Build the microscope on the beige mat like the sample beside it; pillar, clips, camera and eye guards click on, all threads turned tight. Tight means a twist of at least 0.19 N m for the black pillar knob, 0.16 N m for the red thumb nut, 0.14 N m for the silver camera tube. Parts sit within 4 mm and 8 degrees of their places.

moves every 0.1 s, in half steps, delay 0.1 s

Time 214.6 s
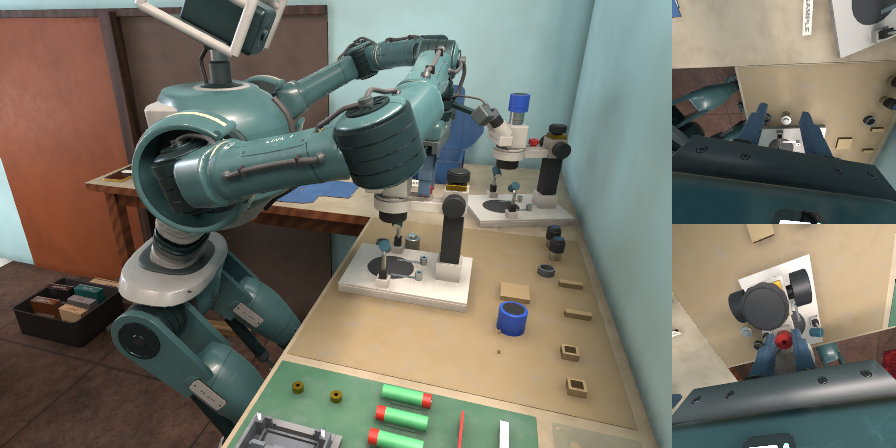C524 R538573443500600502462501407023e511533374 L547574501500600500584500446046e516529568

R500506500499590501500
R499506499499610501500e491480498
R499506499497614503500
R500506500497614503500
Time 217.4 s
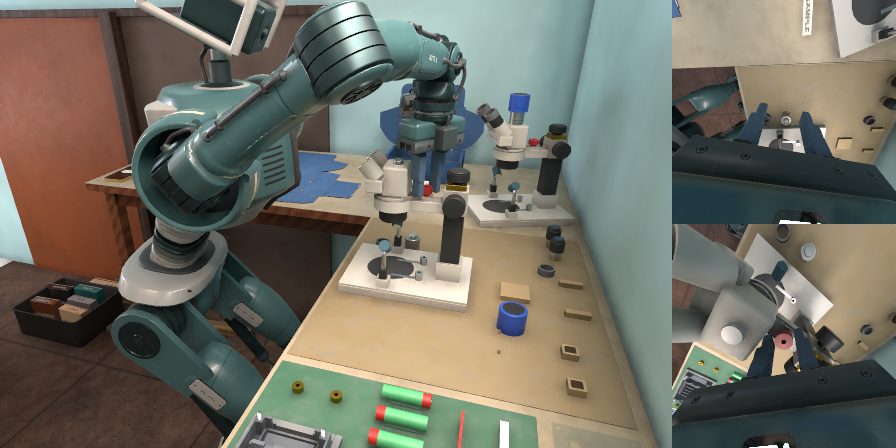C524 R538573443499600501581500559029e501511377 L547574501500600500584500446046e516528568

R499486499501390499500e508520491
R500484500501384499500e511522494
R503484500501384501500e514524494
R505486497500386500500e514522496
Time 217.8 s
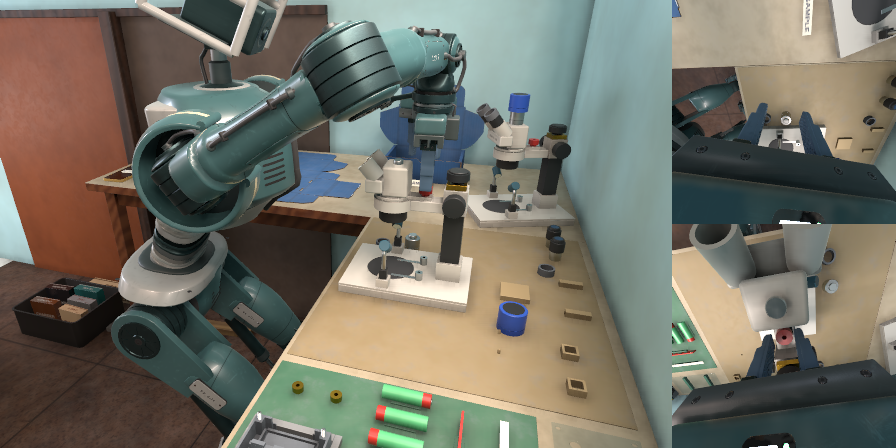C524 R538570443500600501502499600029e504516375 L547573501500600500584500446046e516528568

R504490498501384499500e512524495
R501496499503384500500e511524497
R500498500503384500500
R500500500501384499500
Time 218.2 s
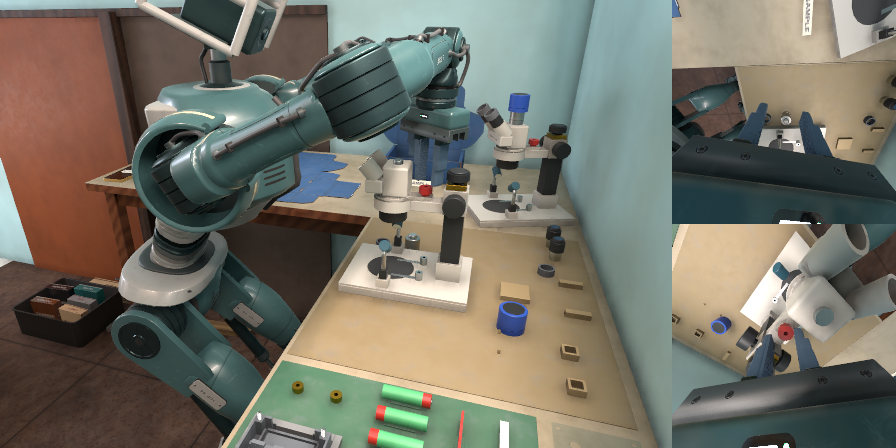C524 R539568443499600502433498574029e506520375 L547574501500600500584500446046e516529568

R499500501501386499500e511522499
R500500500501384499500
R500500500500384500500
R500502500500386500500e510520501
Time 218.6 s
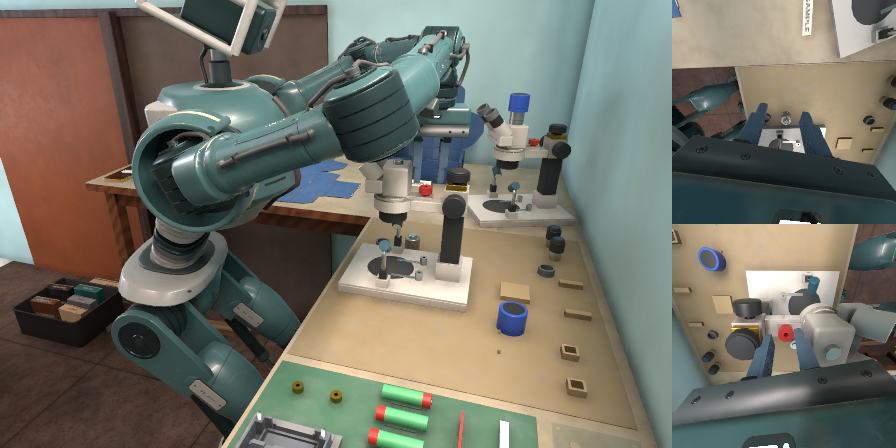C524 R539568443500600502400500497029e509526374 L547573501500600500584500446046e516528568

R497510503501390499500
R496518502501394499500
R497524500503398500500e507528495
R500526500503410500471e504522496
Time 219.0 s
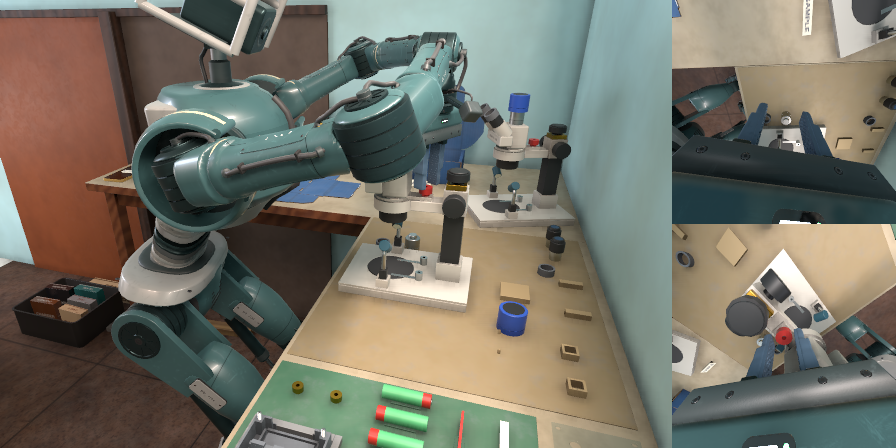C524 R538571443500600501433501425029e511532374 L547574501500600500584500446046e516528568

R500518500500444500500
hold
hold
R499502499500508500500
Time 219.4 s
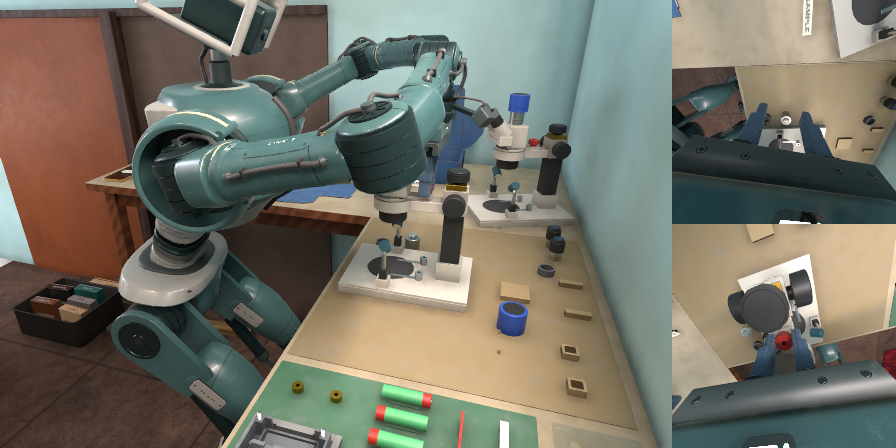C524 R538573443500600502462501407023e512535374 L547574501500600500584500446046e516529568

R499502499500544500500
R499502499499584501500
R499502499497604500500e494480500
R499502499496606502500
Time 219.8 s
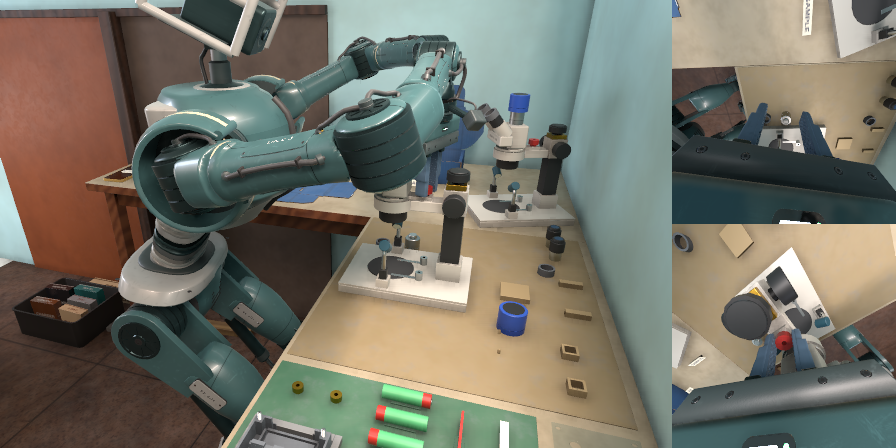C524 R538573443500600502428502430023e511534373 L547574501500600500584500446046e516529568

R500502500497606503500
R500502500497604503500e493478505
R500502500497606503500
R500502500497606503500
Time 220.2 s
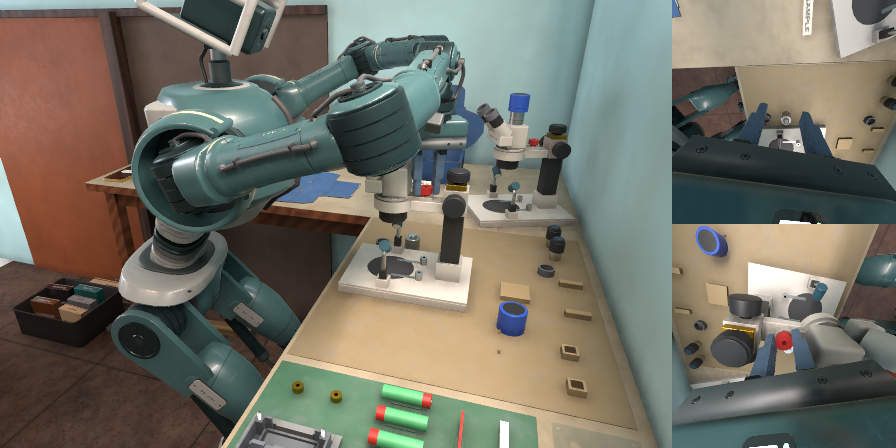C524 R538573443501600502401501511023e509528373 L547574501500600500584500446046e516529568

R500502500499606504500e493480505
R500502500499606504500
R501502501499606504500
R503502500499606501500e492478503
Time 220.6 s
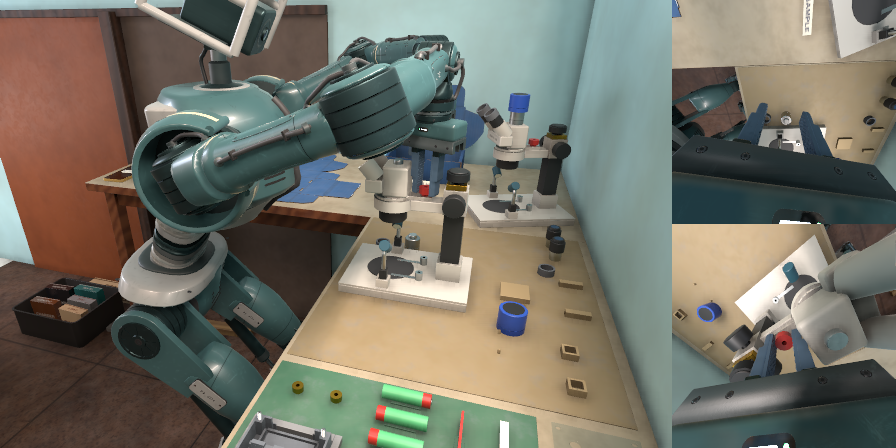C524 R538573443500600501430499572023e508525373 L547574501500600500584500446046e516529568

R503502500499606501500
R501502499499606501500e489474503
R501502499499606501500
R501502499499600501500
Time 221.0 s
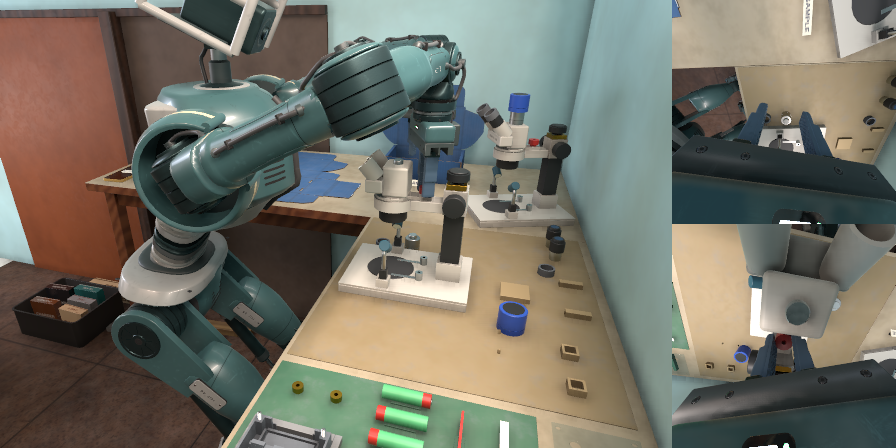C524 R538574444499600501510499599021e505519375 L547573501500600500584500446046e516528568

R501502499499566499500
R501502499499528499500
hold
hold
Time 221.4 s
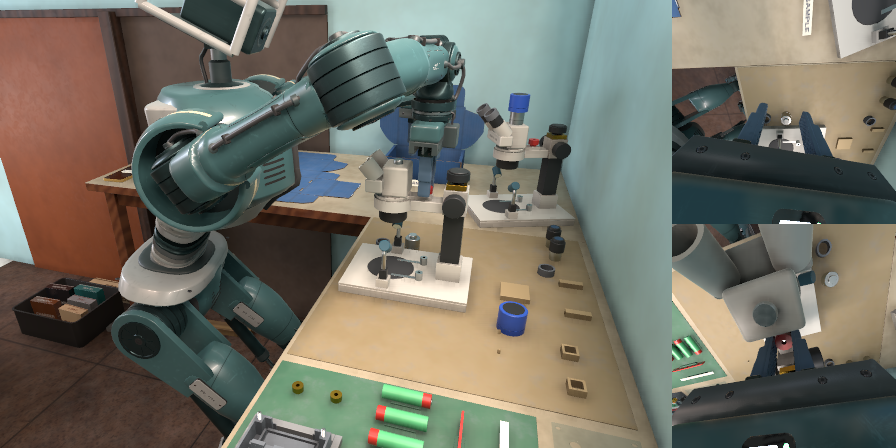C524 R538574444500600501537499593021e505517375 L547574501500600500584500446046e516528568

R500502497500518500500
R501502499500532500500e493488502
R501502499500538500500
R501502499500538500500
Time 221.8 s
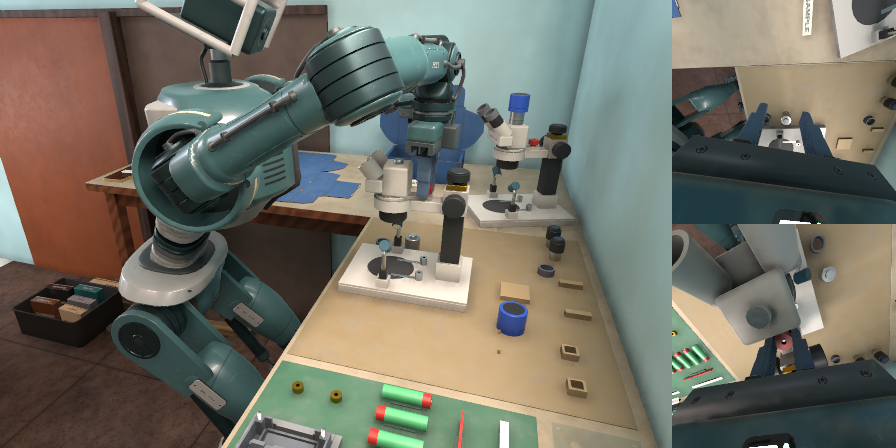C524 R538574444500600501549499587022e504516375 L547574501500600500584500446046e516528568

R501502499500538500500
R500502497500536500500
R500502497500524500500
hold
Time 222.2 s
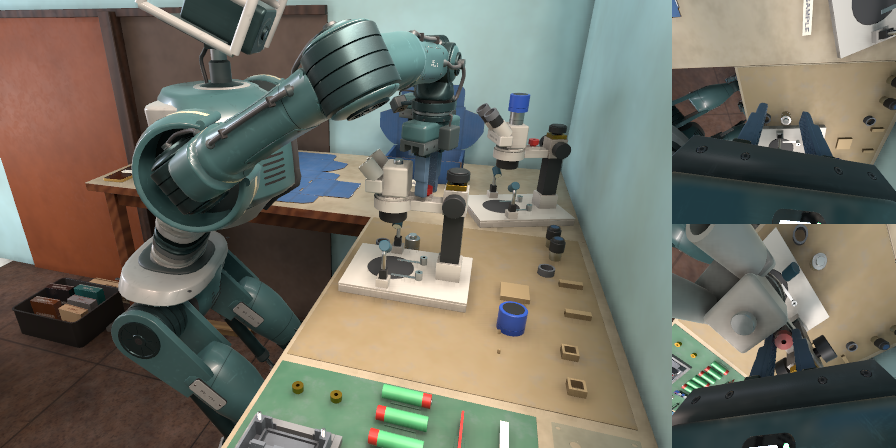C524 R538574443500600502570498572023e503515375 L547574501500600500584500446046e516528568

hold
R500500500500502500510
R500500500500502500506
hold
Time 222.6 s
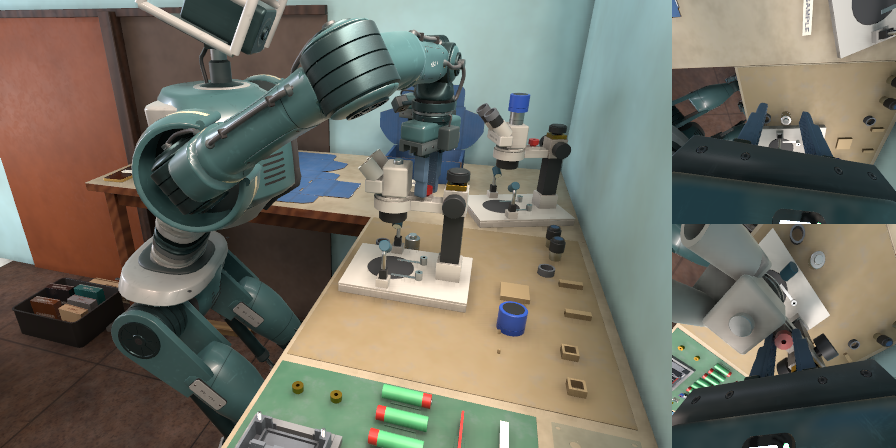C524 R538574443500600502570498571028e503515375 L547574501500600500584500446046e516528568

R500500500
R500496500 L498504496
R501472499 L495520479
R501446499 L488538460
R501432499e485474508 L481554440
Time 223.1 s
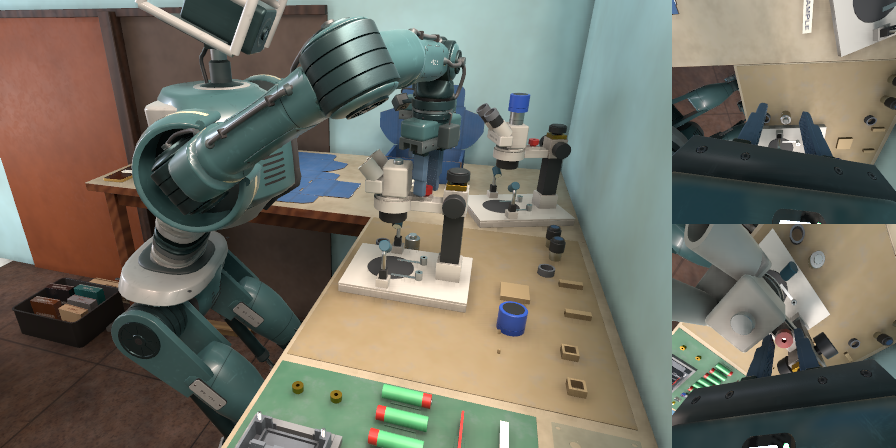C524 R538570443501600502571498571029e502513376 L547576498500600500584500446046e518529565

R503432494500498500529e485474508 L478564429
R511446470500488500500e484490491 L476570425
R518468441500478500500e484508470 L478568429e531514442
R525496415500470500500e483524450 L481564443
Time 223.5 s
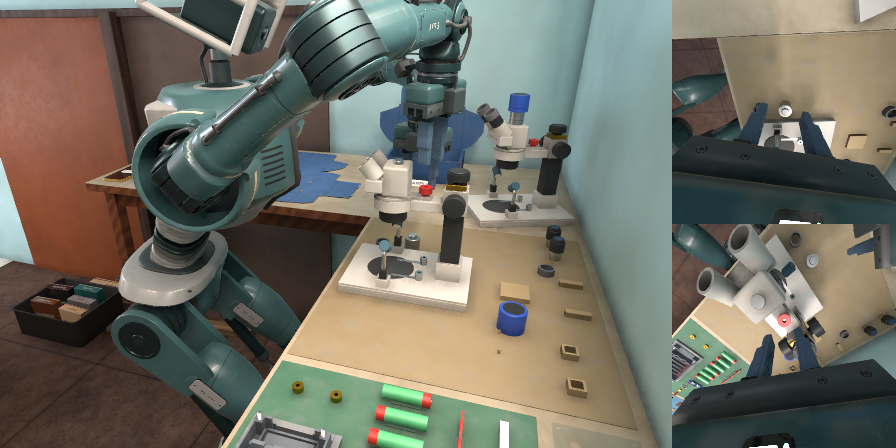C524 R540557439501600502566498575029e498511373 L542590483500600501584500446046e525532553

R528516402500464500500e484534443 L488558462
R529526395497460500500e481540443 L493548481
R529528395499456499500e480540447 L498534490
R528526396499456499500e479538452 L500520497
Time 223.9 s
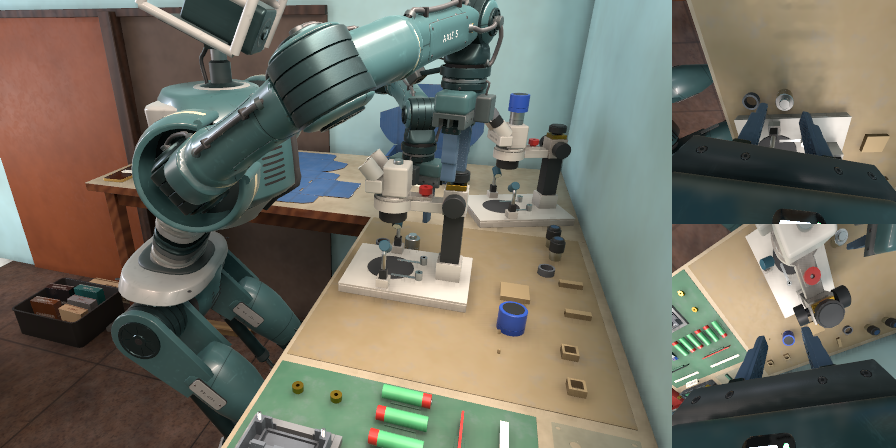C524 R546559420500600501547499588053e496517364 L540601475500600501584500446046e528536548

R530528398499456499500e481536459 L500514500
R525534409499462499500 L500508500
R518538422499470499500 L500506500
R511532446499480499500
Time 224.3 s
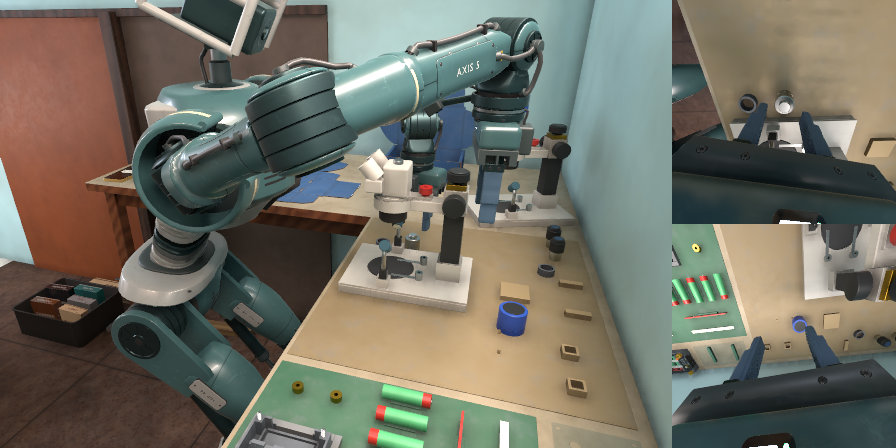C524 R552567396501600501515499599058e490527353 L540605475500600500584500446046e529537548

R507526466499488499500
R502518480500492500500
R501512490
R501508493
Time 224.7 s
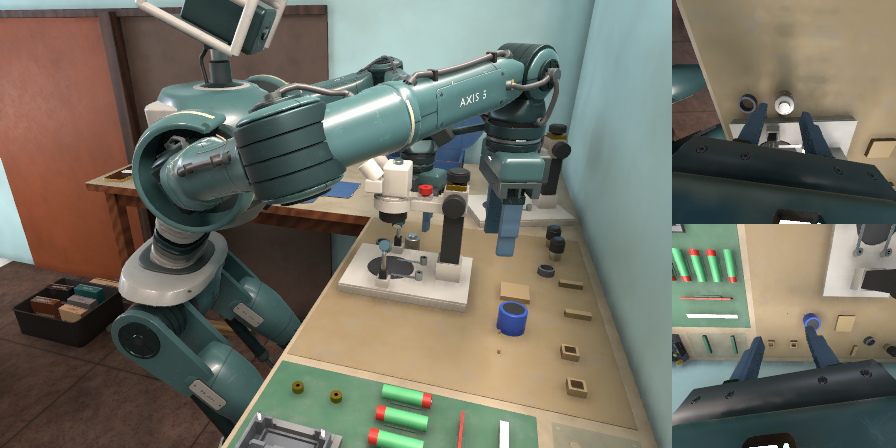C524 R554572389501600501506499600058e489530350 L540605475500600500584500446046e529537548

R501506496
R500502497500498500500
R500500500
hold
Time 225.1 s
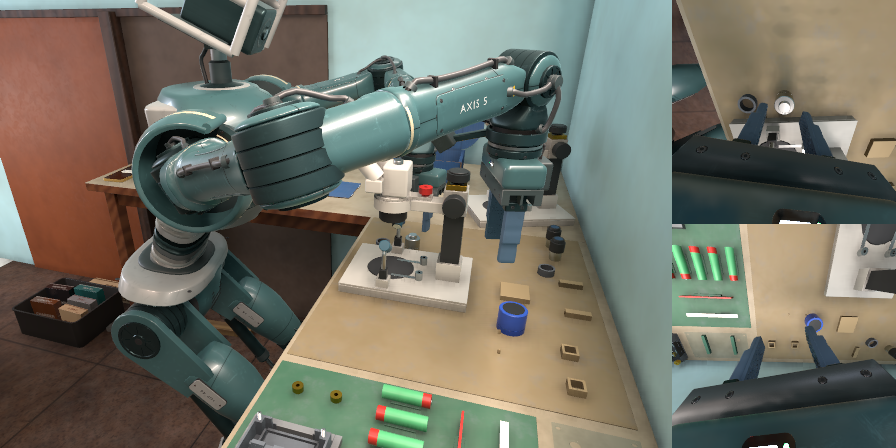C524 R554573388502600501505499600058e489530350 L540605475500600500584500446046e529537548

hold
L501518501
L501536501500498500500
L501542501
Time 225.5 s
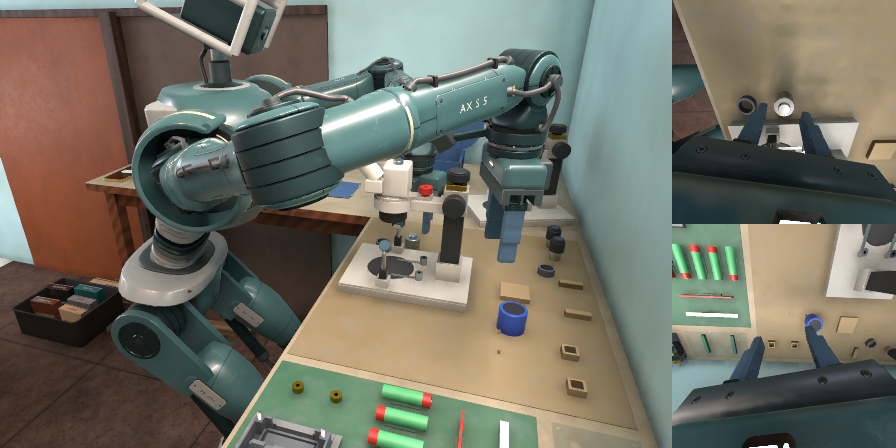C524 R554573388502600501505499600058e489530350 L540609475500600500585500447046e529539548

L500534500
L500530500500500497500
L500524500
L500516500500500500500
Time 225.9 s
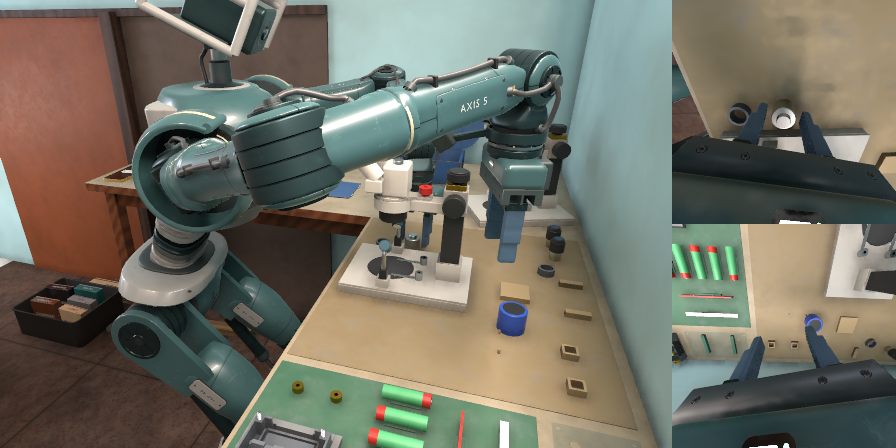C524 R554573388502600501505499600058e489530350 L540616475501600500585499447046e530543547

hold
L500500500
L500498500500500500460
L500498500500500500460
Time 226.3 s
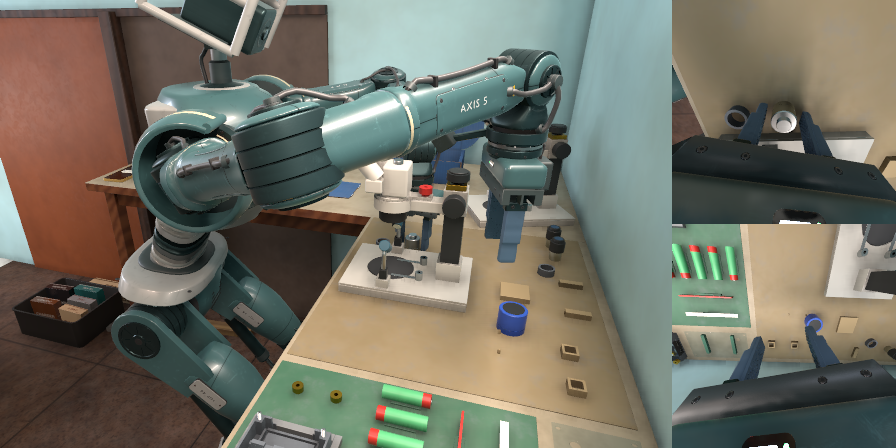C524 R554573389502600501505499600058e489530350 L540616475501600500585500447042e530543547

L500500500500500500460
L500500500500500500467
hold
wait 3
L500472500500496500500
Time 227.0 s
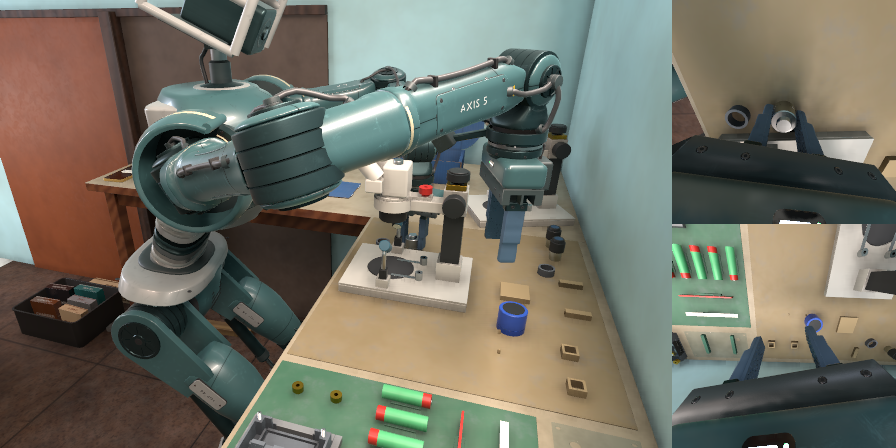C524 R554573388502600501505499600058e489530350 L540616475501600500585500447030e530543547

L500442500500488500500
L500414500500474500500e488450505
L500398500500460500500e485444505
L500390500500450500500e482442502
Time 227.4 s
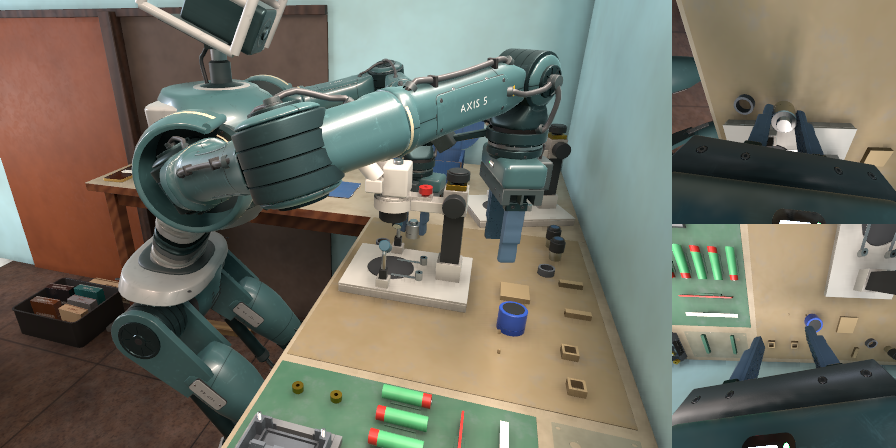C524 R554573389501600501505499600058e489530350 L540602475501600500592499460030e528534548

L500390500500444500500e480442501
L500390500500438500500e477442498
L500390500499436501500e474442496
L498390496499434501500e474442490
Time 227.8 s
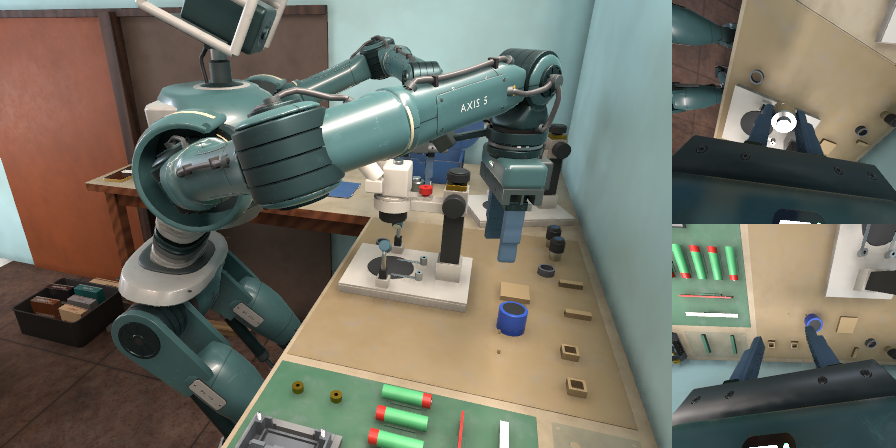C524 R554573389502600501505499600058e489530350 L540581475501600500600499496030e524525548

L495392490500432500500e472440480
L486402471500434500500e474440463
L474416448500436500500e477442445
L463438424500438500500e479448428
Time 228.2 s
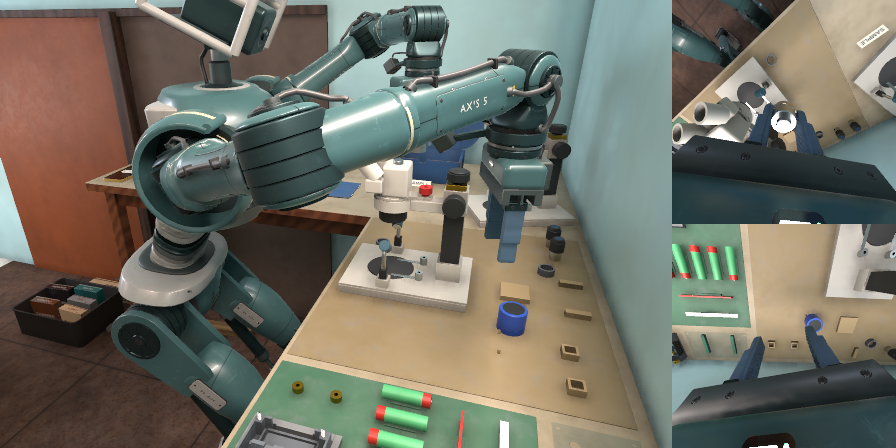C524 R554573389501600501505499600058e489530350 L538555471501600499587500550030e517509541

L457464410500442500500e480458418
L457488413500452500500e481470422
L462502423499462499500e483480432
L474516448499474499500e493492456
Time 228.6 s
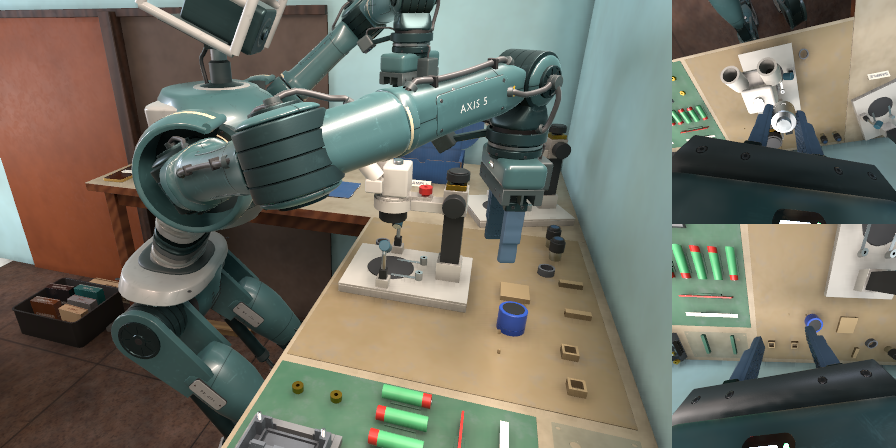C524 R554573388501600501505499600058e489530350 L530548454501600500564499577030e514502527

L487526475500486500500e502502480
L497526492499494501500e504504496
L501518499
L500510500
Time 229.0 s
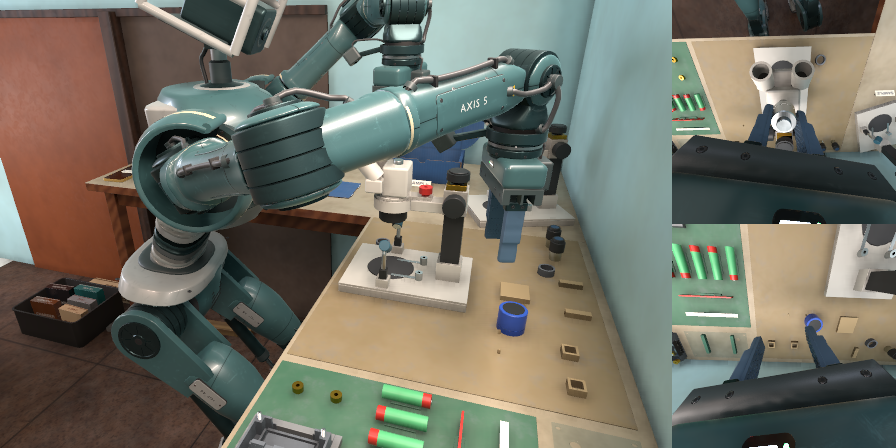C524 R554573389502600501505499600058e489530350 L526553447501600500553500585030e514502521

L499506501
hold
hold
hold
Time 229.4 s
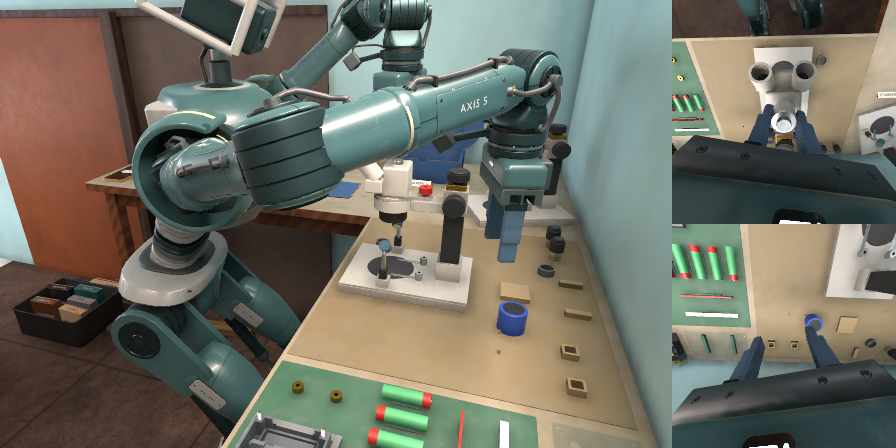C524 R554573389502600501505499600058e489530350 L526555447501600500553500585030e514502521

L500504500497500495500
L500510500494502492500
L500510500495502493500
L500508500498500496500
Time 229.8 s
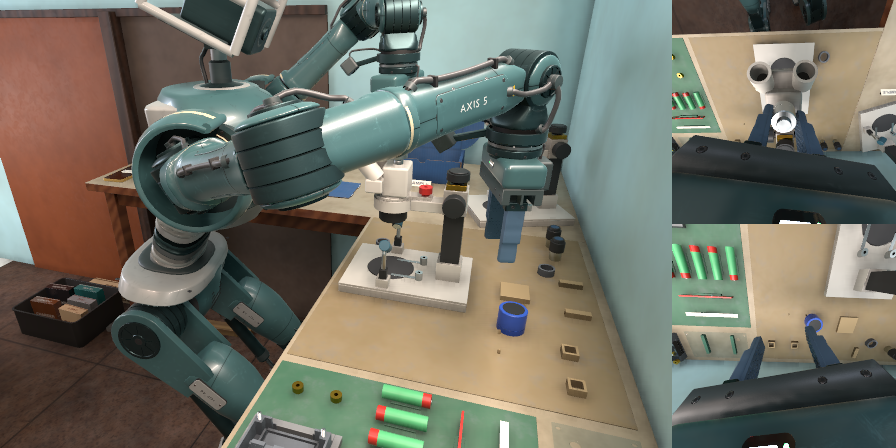C524 R554573389502600501505499600058e489530350 L526556447505600497553500585030e514502523

L500508500
L500508500
L500506500
hold
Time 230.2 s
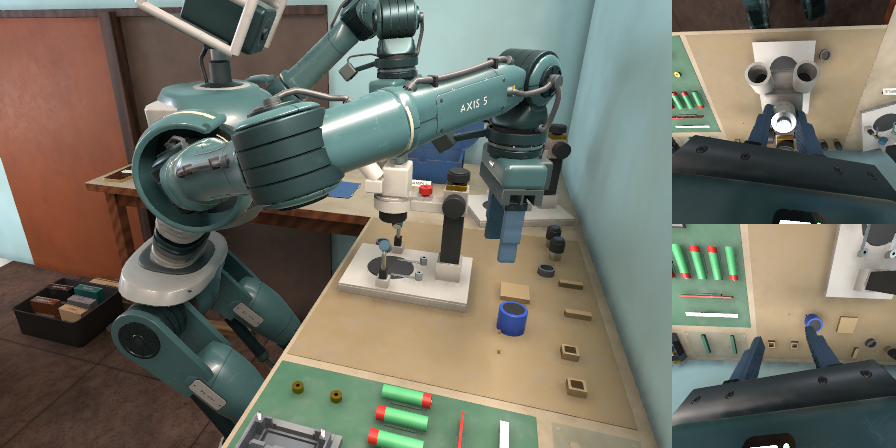C524 R554573388502600501505499600058e489530350 L526558447506600497553499585030e514502523

hold
L500502500
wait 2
L500502500500548500500
L500500500500596500500e526530510
L500500500500614500500
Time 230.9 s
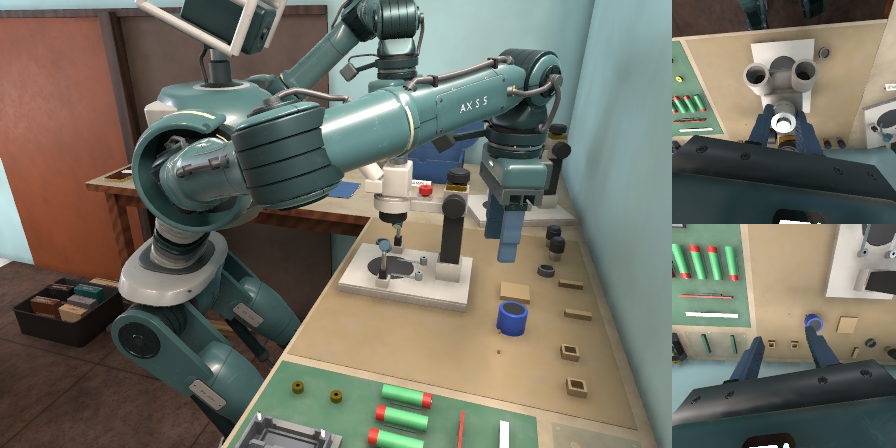C524 R554573388502600501505499600058e489530350 L526558447505600496571499570030e517505524

L500500500500616500500e529538504
L500500500501616501500
L500500500503616500500e525536496
L500500500501616501500
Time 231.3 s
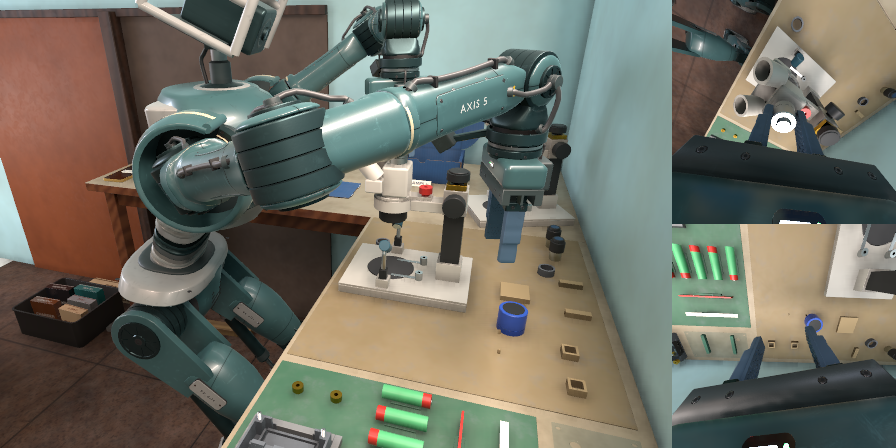C524 R554573388502600501505499600058e489530350 L527558447501600494600498491030e522513524

L500500500501616501500e519532490
L500500500503616500500
L500500500503616500500
L499500501503616500500e512526484
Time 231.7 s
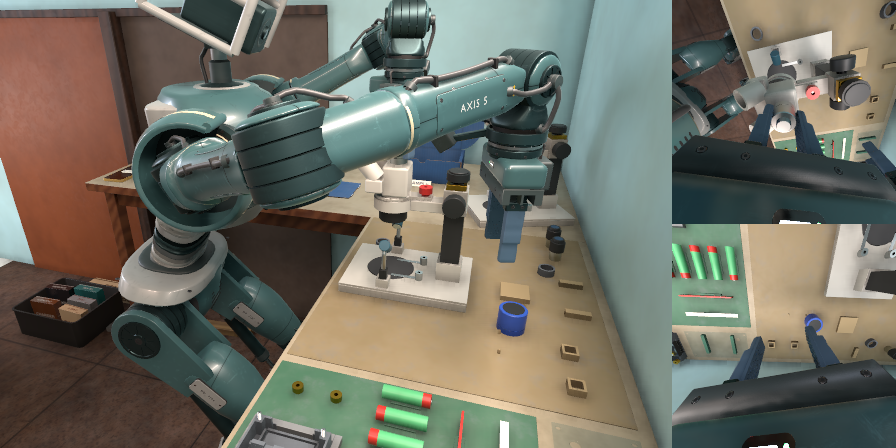C524 R554573388502600501505499600058e489530350 L527558447498600496566498425030e526519522

L499500501503616500500e501506487
L499500501503616500500e497494489
L499500501503614500500e492486491
L499500501503614500500e492486491
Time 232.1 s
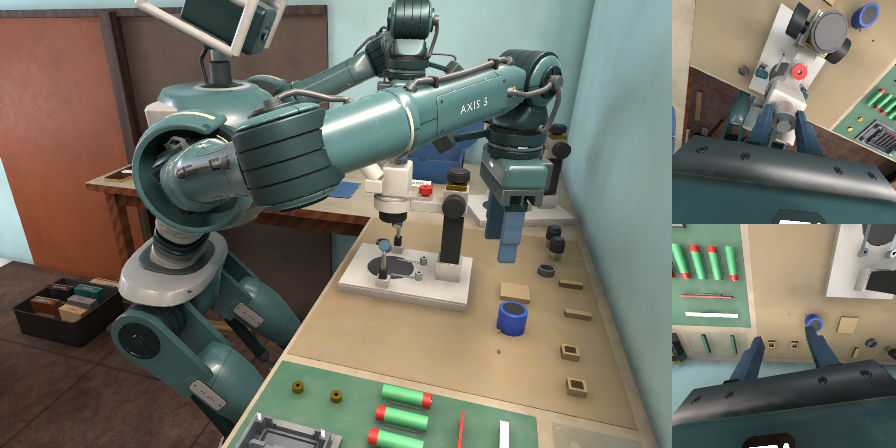C524 R554573388502600501505499600058e489530350 L527558447497600501475500403030e526521519

L499500501503616500500e494490492
L499502501503616500500
L499502501503608500500e505512491
L499500501503568500500
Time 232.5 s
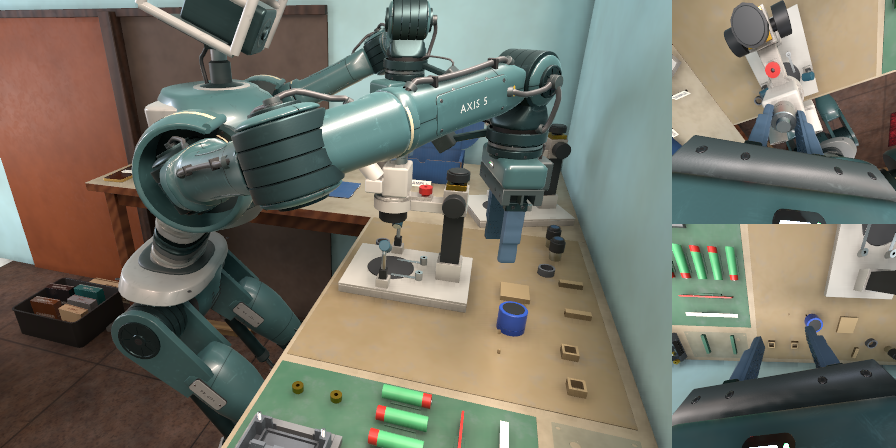C524 R554573388502600501505499600058e489530350 L527558447499600504411501455030e527521517

L499500501503526500500
hold
hold
L499502501500500500510
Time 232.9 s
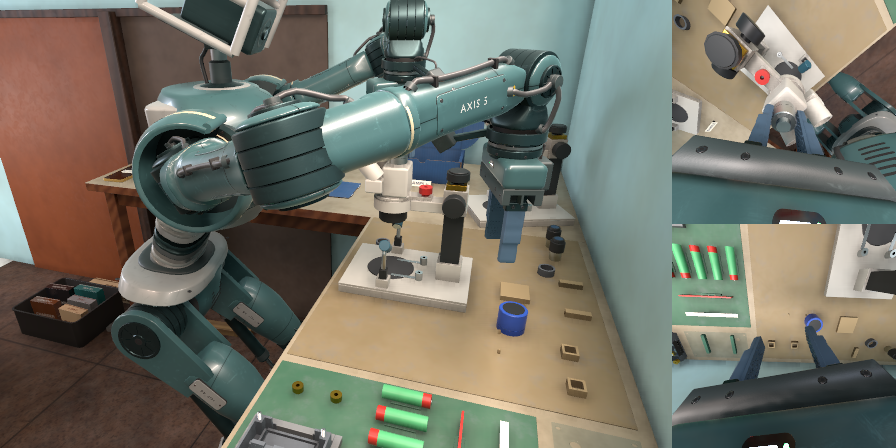C524 R554573388502600501505499600058e489530350 L527558447500600505403501475030e527522517

L499502501500500500507
hold
L501500501
L501500501500492500500
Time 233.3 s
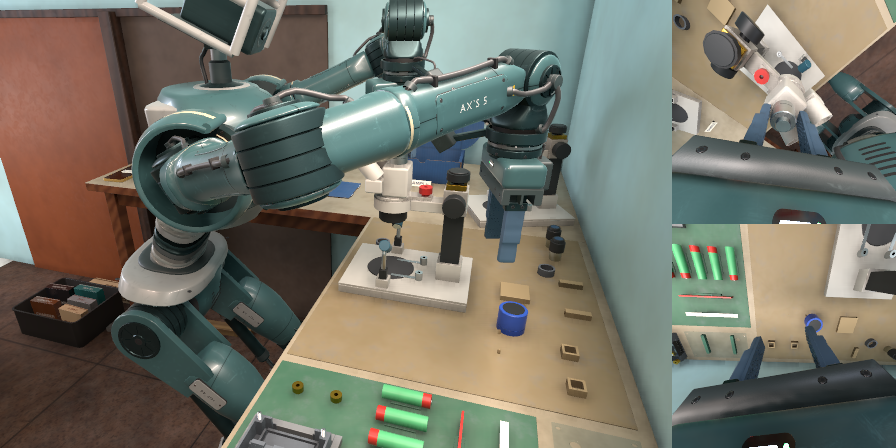C524 R554573389502600501505499600058e489530350 L526558447500600505403501475037e527522517

L500498500499454499500
L500498500499412499500e492482509
L500500500497392500500
L500500500497388500500e488476513
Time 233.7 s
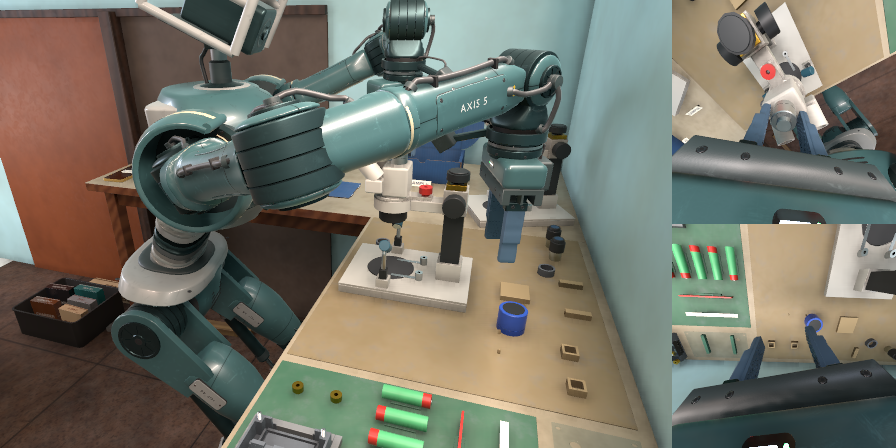C524 R554573388502600501505499600058e489530350 L527558447499600503423501436037e526519519

L500500500497390500500
L500500500499390499500e485472514
L500500500499388499500
L500500500499388499500e481468510
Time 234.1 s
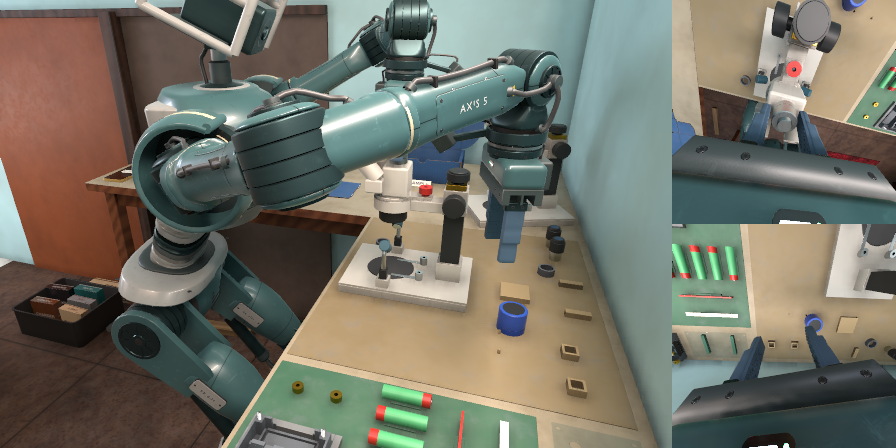C524 R554573389502600501505499600058e489530350 L527558447498600500496500400037e522513521

L500500500499390499500
L500500500499390499500e476468506
L500500500499388499500
L500500500499388501500e472466502
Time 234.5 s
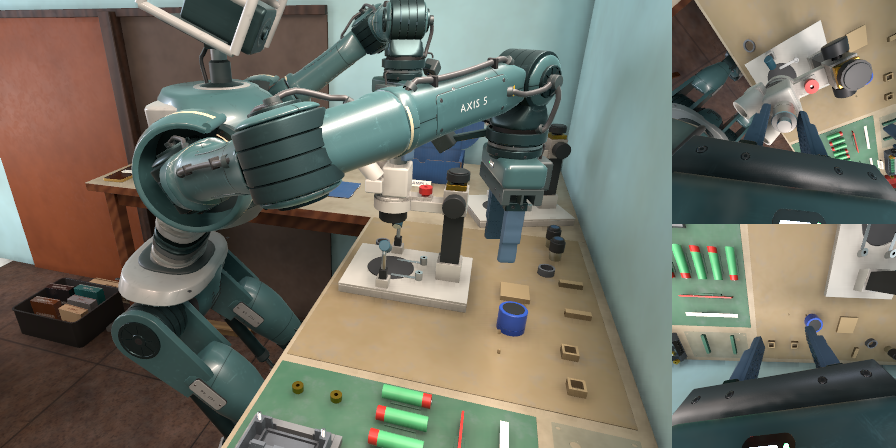C524 R554573388501600501505499600058e489530350 L527558447500600498571498429037e518507523

L500500500499390501500
L499500499500390500500e468464493
L499500499500388500500
L499500501500388500500e464466489
